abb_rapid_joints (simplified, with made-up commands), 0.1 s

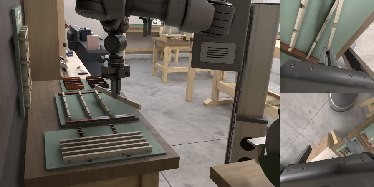R joints -24 136 26 128 -58 27 157, 400 -382 265, 0 0 -100, 0 100 0, 110. L joints 98 16 -111 117 -71 -1 -32, 428 123 65, -2 3 -100, -66 -75 -1, 7. Torso joints 796. Camera 101 1230 437, 19 -93 -30, -98 -21 4
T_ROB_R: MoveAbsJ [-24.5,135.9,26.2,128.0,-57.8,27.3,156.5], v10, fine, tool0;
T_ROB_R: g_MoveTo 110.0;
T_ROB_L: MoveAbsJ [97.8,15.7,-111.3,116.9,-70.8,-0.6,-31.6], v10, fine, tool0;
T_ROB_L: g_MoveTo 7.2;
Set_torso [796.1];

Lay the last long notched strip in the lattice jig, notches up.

T_ROB_R: MoveAbsJ [-24.1,135.9,26.3,127.9,-58.0,27.8,156.5], v40, fine, tool0;
T_ROB_L: MoveAbsJ [97.7,7.9,-111.1,110.4,-70.1,1.7,-42.9], v400, fine, tool0;
T_ROB_L: g_MoveTo 0.2;
Set_torso [792.9];
